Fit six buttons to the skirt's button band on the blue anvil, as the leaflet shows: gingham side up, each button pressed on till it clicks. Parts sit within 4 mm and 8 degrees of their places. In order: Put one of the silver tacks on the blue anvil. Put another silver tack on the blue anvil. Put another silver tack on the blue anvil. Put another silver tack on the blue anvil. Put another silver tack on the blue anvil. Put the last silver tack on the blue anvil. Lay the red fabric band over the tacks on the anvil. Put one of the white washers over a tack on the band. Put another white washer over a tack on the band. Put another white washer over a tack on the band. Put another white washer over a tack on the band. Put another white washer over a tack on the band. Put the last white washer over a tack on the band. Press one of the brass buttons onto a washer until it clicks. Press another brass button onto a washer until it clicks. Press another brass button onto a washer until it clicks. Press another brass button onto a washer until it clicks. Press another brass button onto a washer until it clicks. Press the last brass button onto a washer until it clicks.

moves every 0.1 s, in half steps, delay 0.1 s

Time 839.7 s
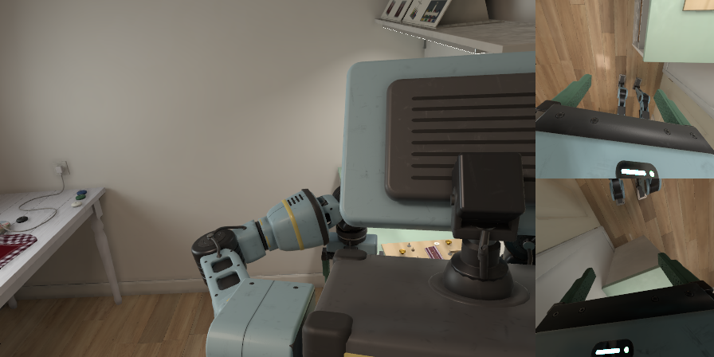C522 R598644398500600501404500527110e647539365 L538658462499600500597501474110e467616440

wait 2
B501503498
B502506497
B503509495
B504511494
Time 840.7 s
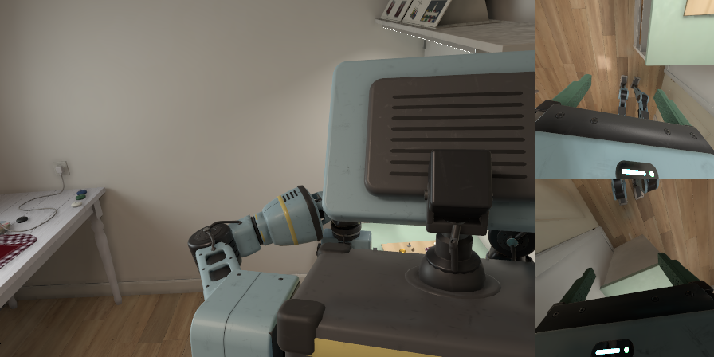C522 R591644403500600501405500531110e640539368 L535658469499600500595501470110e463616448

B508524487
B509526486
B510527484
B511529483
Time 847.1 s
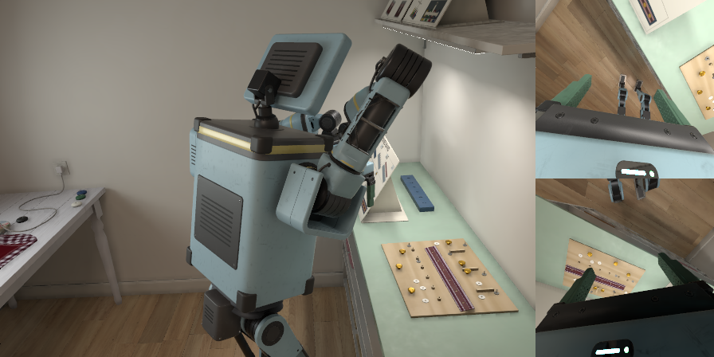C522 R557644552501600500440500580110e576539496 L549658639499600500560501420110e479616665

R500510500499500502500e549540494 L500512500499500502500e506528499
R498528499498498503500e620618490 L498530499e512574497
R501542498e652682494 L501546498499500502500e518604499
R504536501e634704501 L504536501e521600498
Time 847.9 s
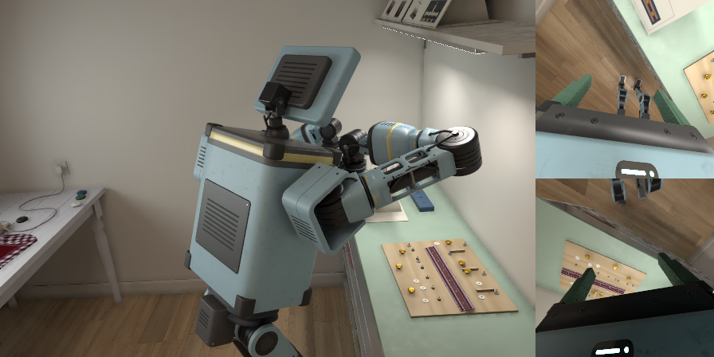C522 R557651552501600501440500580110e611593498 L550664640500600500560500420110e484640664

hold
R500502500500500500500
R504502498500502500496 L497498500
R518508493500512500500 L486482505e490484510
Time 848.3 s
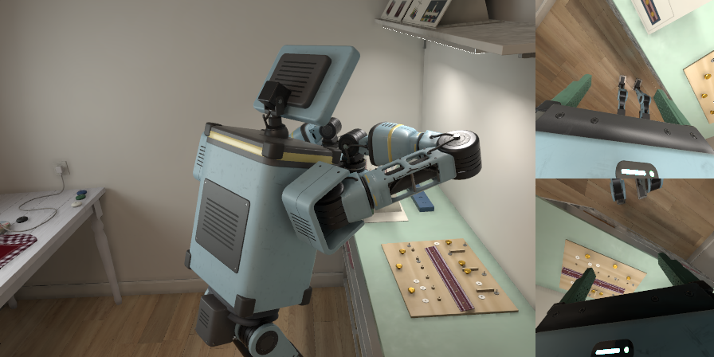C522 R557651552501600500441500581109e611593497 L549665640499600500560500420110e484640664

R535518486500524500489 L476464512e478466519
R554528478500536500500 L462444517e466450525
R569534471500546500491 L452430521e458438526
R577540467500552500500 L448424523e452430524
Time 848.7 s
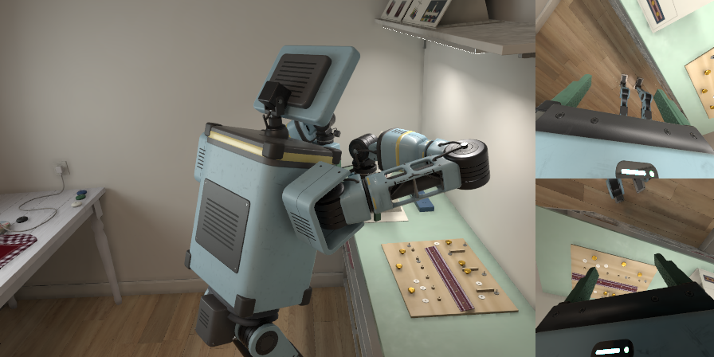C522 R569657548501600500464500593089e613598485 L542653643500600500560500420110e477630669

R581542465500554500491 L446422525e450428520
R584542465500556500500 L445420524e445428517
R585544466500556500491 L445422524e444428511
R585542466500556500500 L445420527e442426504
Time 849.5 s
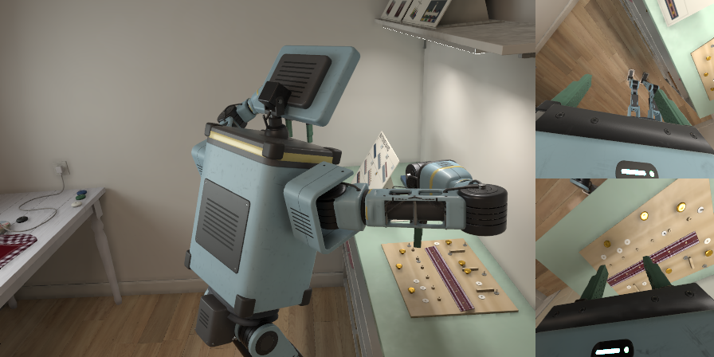C522 R606676533500600501547499588053e608611456 L518618654500600500560500420110e452598671

R585544466500556500491 L454436521e444438478
R585542466501556498500 L465450516e458446479
R585540466498556499491 L477464510e469466484
R585542466498556499500 L491484506
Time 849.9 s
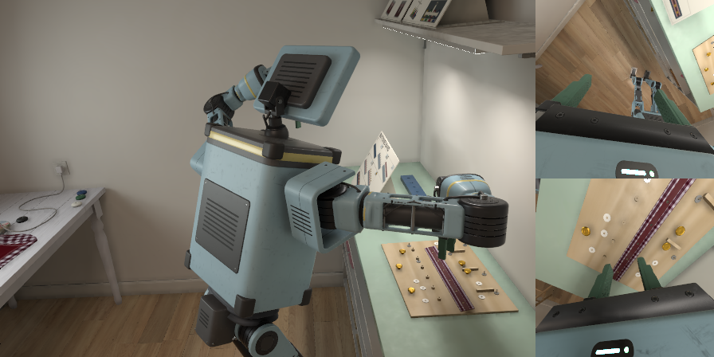C522 R627686524500600500583500556035e606614452 L509606657500600500560500420110e443587667

R587544467501556498491
R585544466501556498500
R582540467498554499493
R577536470498550499500
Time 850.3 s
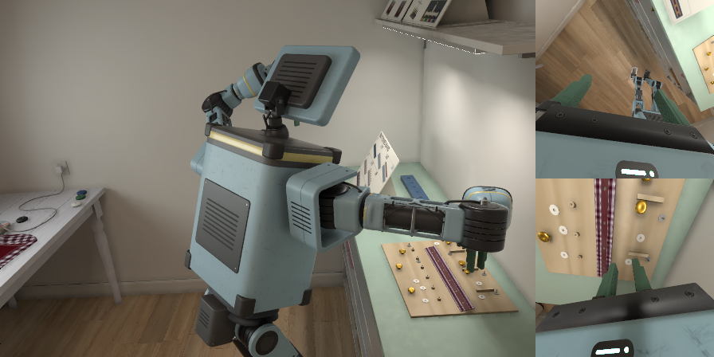C522 R646696517500600500599500517019e607618453 L510606657500600500560500420110e442587667

R566532475501544498497
R550524483501534498500
R534516488498522499500
R516508495498510499500
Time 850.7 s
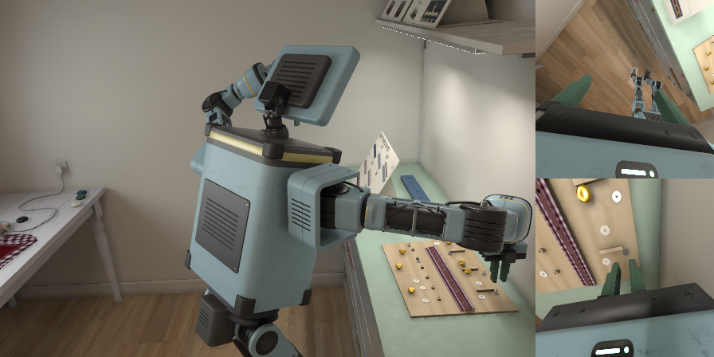C522 R655700513500600500600500495016e608620457 L510606657500600500560500420110e443587667

hold
R500500500501500498500
hold
hold
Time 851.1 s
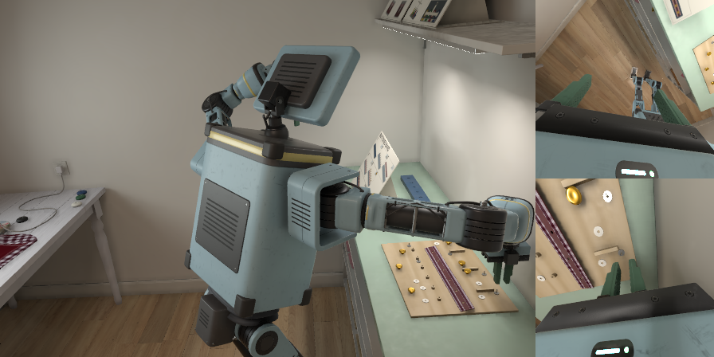C522 R656701513500600500600500494016e608621457 L510606658500600500560500420110e443587667

R496514502
R492530504e502504507
R492538504e506506515
R498536503
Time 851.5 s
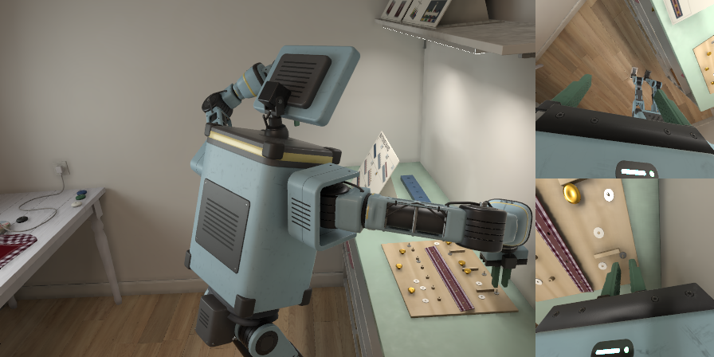C522 R655706513500600500600500494016e609621458 L510606658500600500560500420110e443587667

R500530500
R498522499
R500510500
hold
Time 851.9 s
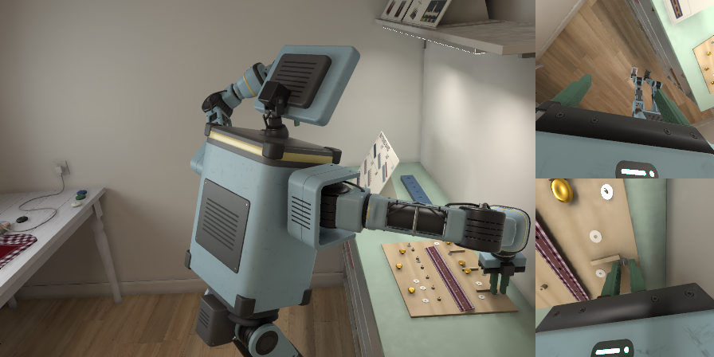C522 R655711514500600500600500494016e609623460 L510606658500600500560500420110e443587667

R500500500
R500500500500500500484
hold
hold
hold
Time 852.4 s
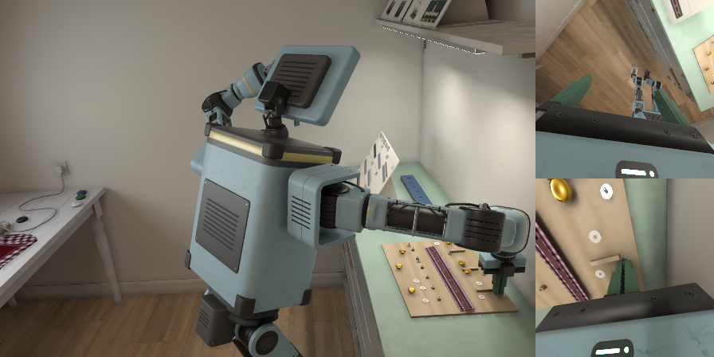C522 R655711514500600500600500494003e609623460 L510606658500600500560500420110e443587667

hold
hold
R500482500
R499464502
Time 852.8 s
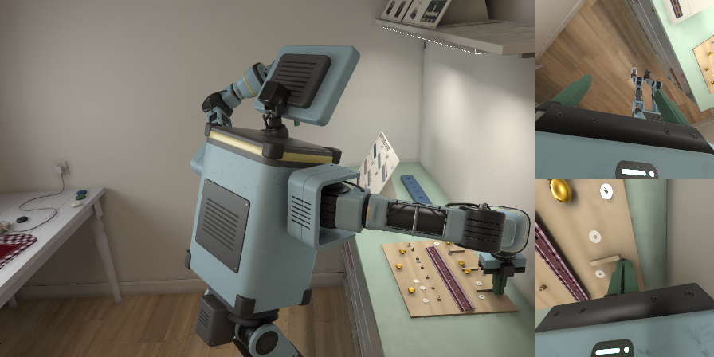C522 R655709514500600500600500494003e609623459 L510606658500600500560500420110e443587667

R493448510500504503500
R483446520500510503500
R470464537500516500500
R461486546500520500500
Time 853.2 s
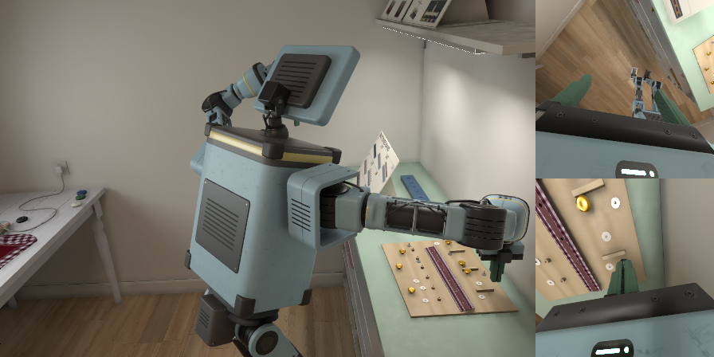C522 R651699518500600501599500487003e609619458 L510606657500600500560500420110e443587667

R463498542499518502500
R474502531500512500500
R488502516500506500500
R496502505
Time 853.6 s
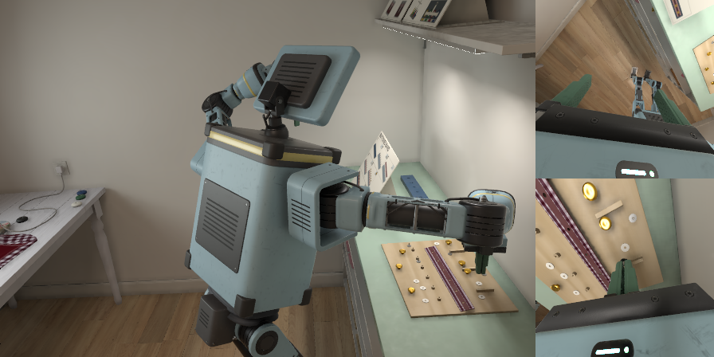C522 R645699525500600500597500477003e610620460 L510606658500600500560500420110e443587667

hold
R500500500
hold
B502502501
B505505502
B509509503
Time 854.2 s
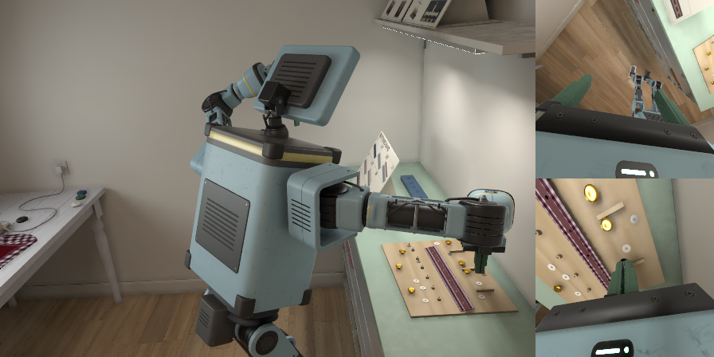C522 R645699526500600501597500477003e610620462 L509606658500600500560501420110e442587668

B514514504
B518518505
B521521506
B524524507
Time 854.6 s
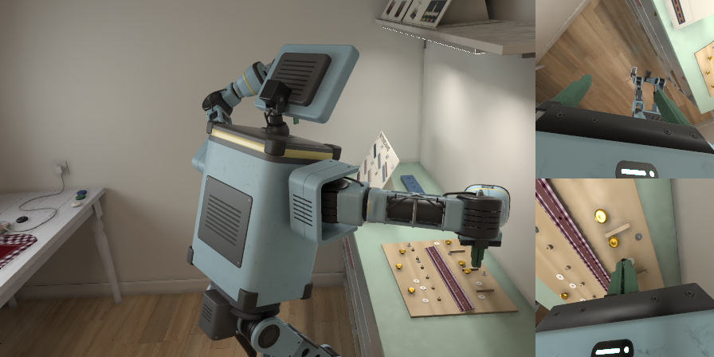C522 R647699537500600501598500479003e613620474 L509606668500600500561501421110e442587678

B527527508
B530530509
B532532510
B534535511
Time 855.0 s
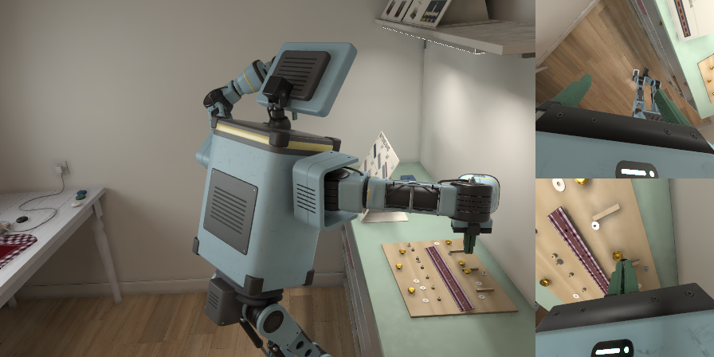C522 R649699558500600500598500481003e617620496 L508606685500600500563500423110e440587695

B536536511
B537537511
B537538511
B537538511
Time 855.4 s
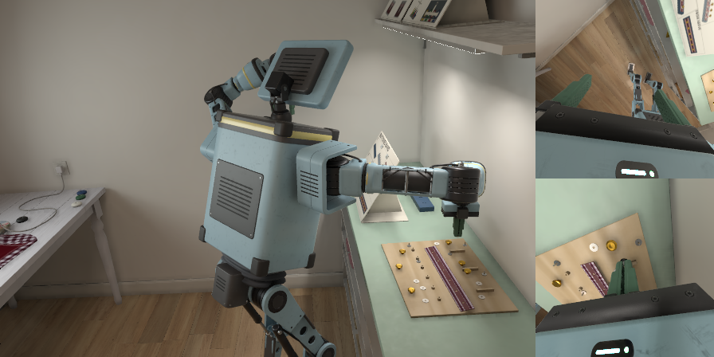C522 R651699587500600500599500485003e621620523 L506606709500600500566500425110e438587716

B538538512
B538538512
B537537511
B535535510
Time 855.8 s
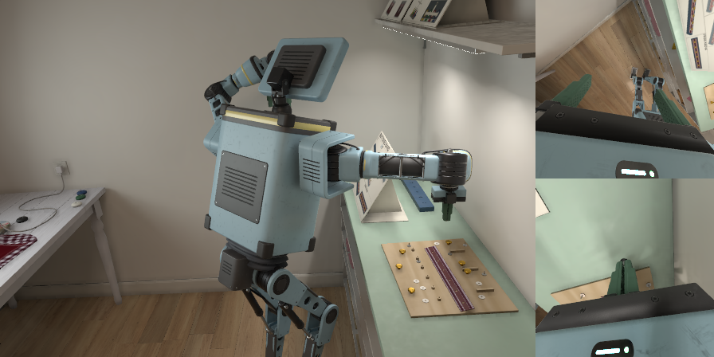C522 R652699620500600500599500488003e624620551 L502606736500600500569500428110e434587737

B533534510
B531532510
B528529509
B526526508
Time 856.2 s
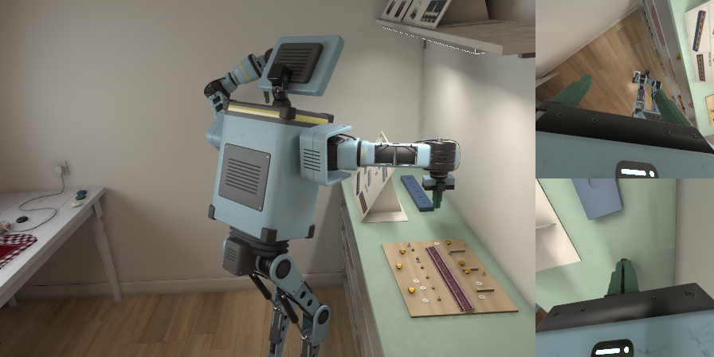C522 R652699642500600500600500491003e626620575 L499606754500600500571500429110e431587755

B523523507
B520519506
B516516505
B512512504
